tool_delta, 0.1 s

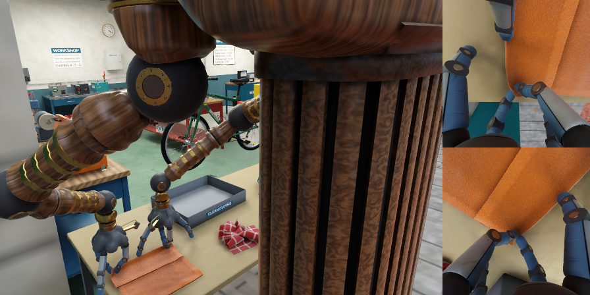R -253 757 1091, 0 100 0, -52 0 85, 1, tips 0 -9 179, 117 0 176, 1 12 180, -117 0 176. L -427 762 945, 0 100 0, 100 0 -6, 2, tips 0 8 178, 115 0 177, 0 -13 181, -116 0 177. Base. Camera 789, -1 29 96, 100 3 0

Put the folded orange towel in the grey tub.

R498505497500500502539t500473500i523500485m499525499r476500485 L500500500500500500498t500471478i500500500m500545462r500500500 B500500500
